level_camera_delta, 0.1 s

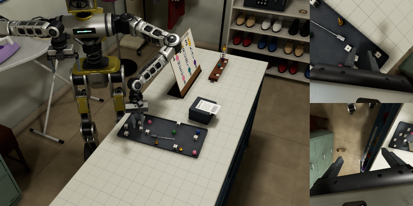R -451 781 1200, 0 100 0, 100 0 6, 110. L -121 1048 1083, 3 92 -39, -100 0 -7, 30. Base. Camera 1113, -2 64 77, 100 4 0

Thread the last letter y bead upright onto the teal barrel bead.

R500500500 L497500499499503500500 B500500500
